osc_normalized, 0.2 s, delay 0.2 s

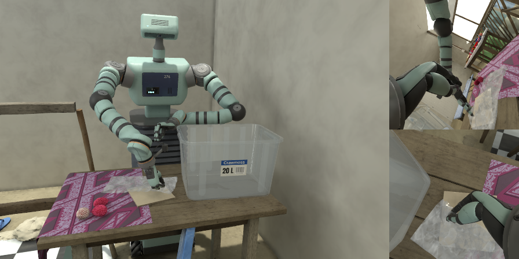R 577 -56 643, -60 50 -63, 67 -13 -73, 0, tips 12 35 105, 14 44 106, 5 37 53. L 380 -49 768, 60 -36 -71, -38 66 -65, 0, tips 11 -37 103, 19 -43 105, 3 -42 105. Camera 1529 -192 1109, -93 26 -24, 26 97 2

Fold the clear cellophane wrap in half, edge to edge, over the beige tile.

[0.017, 0.016, -0.022, 0.011, -0.023, 0.092, 1.00, 0.000, 0.000, 0.000, 0.000, 0.000, 0.000, 0.000, 0.000, 0.000, 0.000, 0.000, 0.000, 0.000, 0.000, 0.000, 1.00, 0.000, 0.000, 0.000, 0.000, 0.000, 0.000, 0.000, 0.000, 0.000]
